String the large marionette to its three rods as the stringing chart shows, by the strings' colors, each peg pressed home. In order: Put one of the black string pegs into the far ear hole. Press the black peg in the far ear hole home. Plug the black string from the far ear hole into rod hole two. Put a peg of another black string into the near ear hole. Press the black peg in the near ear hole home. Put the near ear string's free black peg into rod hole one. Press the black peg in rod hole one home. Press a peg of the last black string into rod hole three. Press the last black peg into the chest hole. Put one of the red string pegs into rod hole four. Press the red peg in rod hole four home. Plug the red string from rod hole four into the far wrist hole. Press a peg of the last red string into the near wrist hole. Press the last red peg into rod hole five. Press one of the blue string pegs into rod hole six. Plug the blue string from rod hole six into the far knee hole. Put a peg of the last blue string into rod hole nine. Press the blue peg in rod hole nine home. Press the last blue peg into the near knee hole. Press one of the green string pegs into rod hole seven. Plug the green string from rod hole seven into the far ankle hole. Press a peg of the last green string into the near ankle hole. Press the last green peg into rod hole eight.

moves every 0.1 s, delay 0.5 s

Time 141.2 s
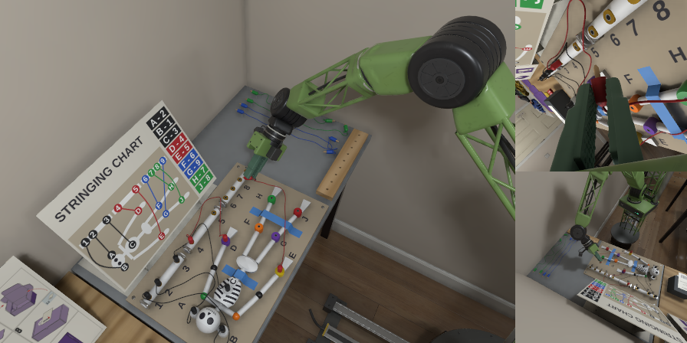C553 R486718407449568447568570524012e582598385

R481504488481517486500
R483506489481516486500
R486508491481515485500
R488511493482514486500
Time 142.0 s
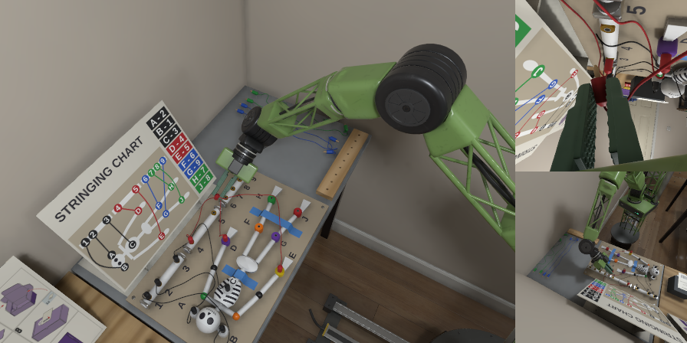C553 R465720392446557438583528452012e569609381

hold
hold
hold
hold
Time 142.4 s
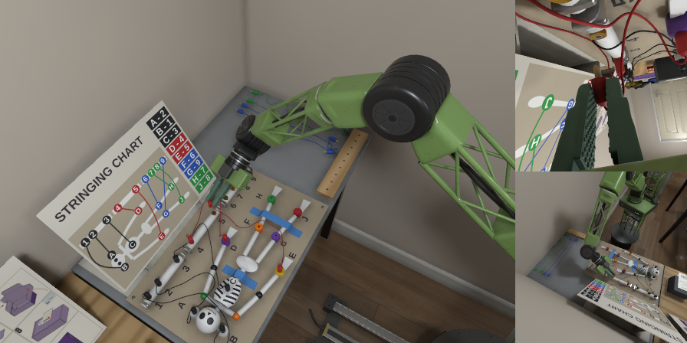C553 R462725390445553436577502436012e566614382

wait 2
R503504499
R506508499499501500500
R505510499
R502509499500500500500
R500509500
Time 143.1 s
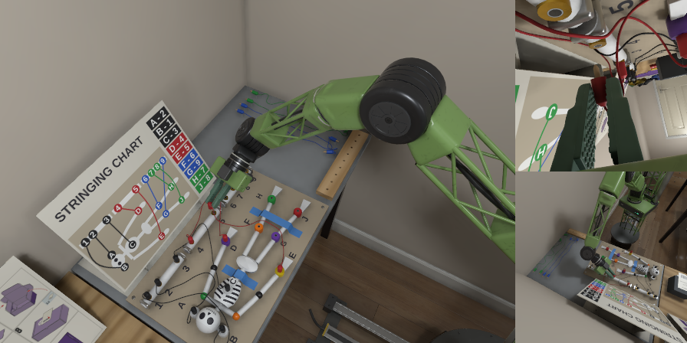C553 R462726390445553435576500435012e566615382

R500509500
R500509500
R500508500
R500509499
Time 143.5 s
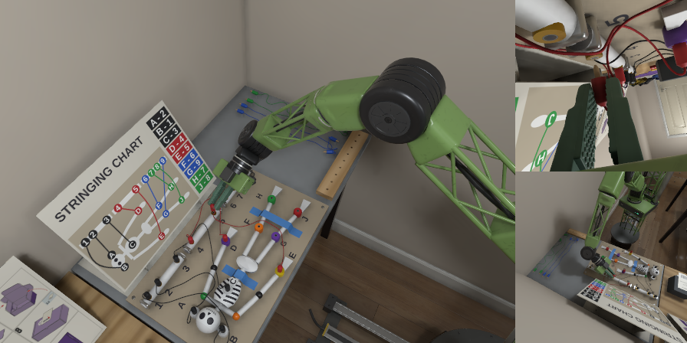C553 R463729390444553436576500435012e566616383

R500508499
R500506499
hold
R500503500
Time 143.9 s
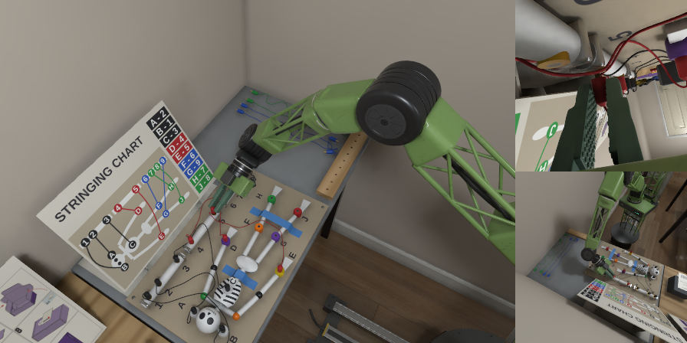C553 R463732390444552435576500435012e565618383

R500501500
hold
hold
R500500500500500499510
R500500500500500499509
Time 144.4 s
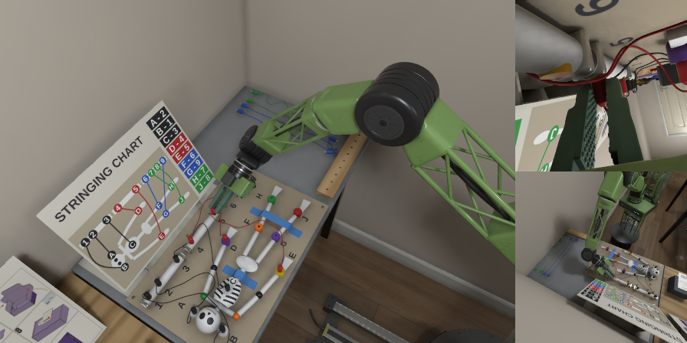C553 R463733390444552435576500435012e565618384

hold
hold
hold
hold
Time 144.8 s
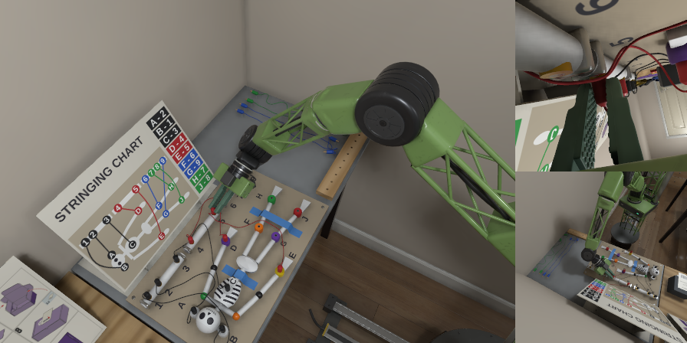C553 R463733390445552435576500435013e565618383

R505496505501499500500
R511490511502497499500
R519483520506492496500
R525480526510487493500
R525482529514483491500
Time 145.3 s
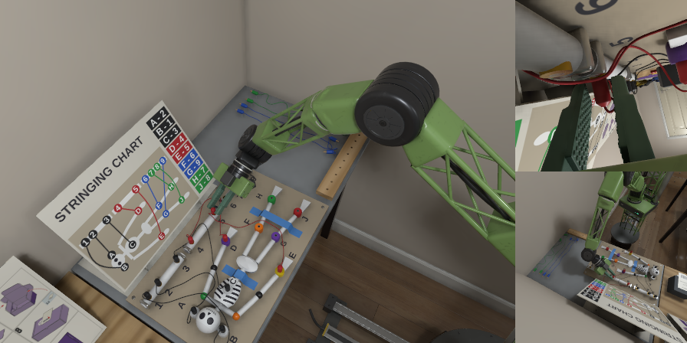C553 R463733390445553435576500435021e565618383

R522488530517480490500
R519493531519479491500
R517494535519478492500
R514495540520478494500
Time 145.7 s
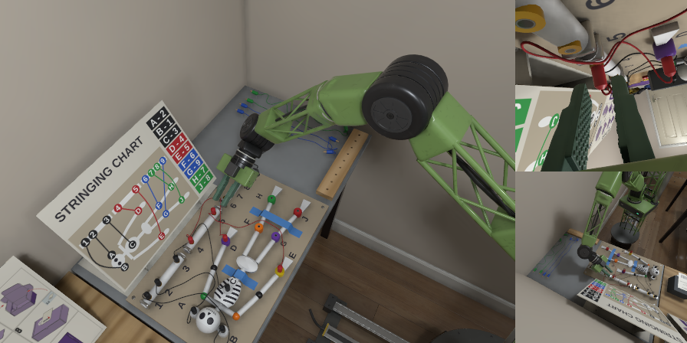C553 R471727398455561435583501444021e570614386

R513497546521478496500
R512495552521478497500
R510496558521478499500
R508499562521478501500
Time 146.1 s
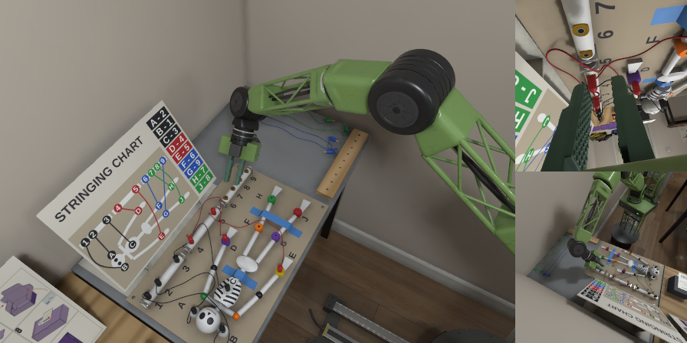C553 R480722412483582445596501472021e570613386

R507499564521479502500
R504501566520479504500
R502503566519479506500
R499506565519479508500
